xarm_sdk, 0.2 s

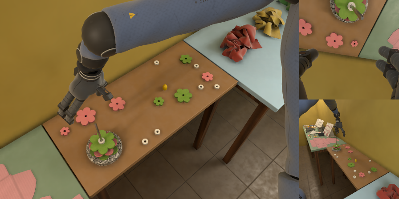R 656 -607 235, 32 -3 -95, 47 87 13, 119, tips 0 -74 177, 15 68 178, -15 68 178. Base. Camera 378 -192 893, 8 -57 -82, -99 -13 0
arm.set_servo_cartesian([655.6, -606.8, 235.2, 172.1, 17.2, 149.2])
arm.set_gripper_position(666)
arm.move_thumb(0.0, -73.6, 177.0)
arm.move_index(15.2, 68.3, 178.3)
arm.move_middle(-15.2, 68.3, 178.4)
base.move(0.0, 0.0, 0.0)

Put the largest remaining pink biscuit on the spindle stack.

arm.set_servo_cartesian([673.1, -627.6, 195.9, 174.6, 13.2, 151.8])
arm.set_gripper_position(583)
arm.move_thumb(0.0, -67.0, 177.0)
arm.move_index(15.2, 57.3, 178.3)
arm.move_middle(-15.2, 57.2, 178.4)
base.move(-0.1, -0.1, 0.0)
